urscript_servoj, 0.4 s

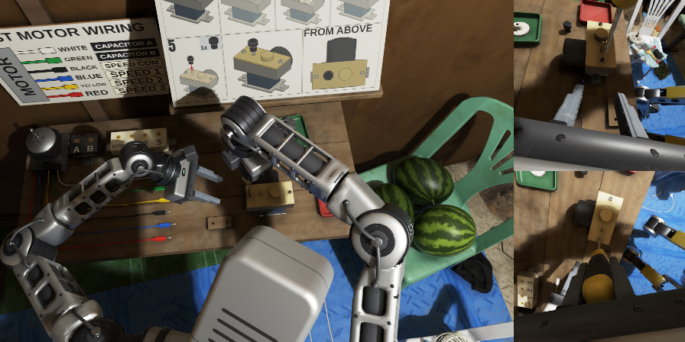R joints 123 -2 -108 65 -53 90 106, 453 52 1010, 1 -2 -100, -70 -72 1, 29. L joints 55 56 -50 108 -75 68 -41, 441 131 888, 9 -73 -68, -99 -13 0, 46. Torso joints 301. Base. Camera 77 -43 1860, 40 8 -91, 20 -98 0
servoj([2.1510, -0.0425, -1.8784, 1.1349, -0.9278, 1.5628, 1.8478]) # right
rq_move(188) # right
servoj([0.9621, 0.9758, -0.8747, 1.8817, -1.3136, 1.1859, -0.7239]) # left
rq_move(149) # left
set_torso([0.301])
set_base([0.000, 0.000, 0.0000])

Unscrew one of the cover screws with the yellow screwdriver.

servoj([2.0739, -0.0055, -1.7593, 1.1626, -1.0533, 1.6062, 0.9287]) # right
rq_move(211) # right
servoj([0.9594, 0.9752, -0.8759, 1.8800, -1.3146, 1.1841, -0.7266]) # left
set_torso([0.302])
set_base([0.000, 0.000, 0.0001])
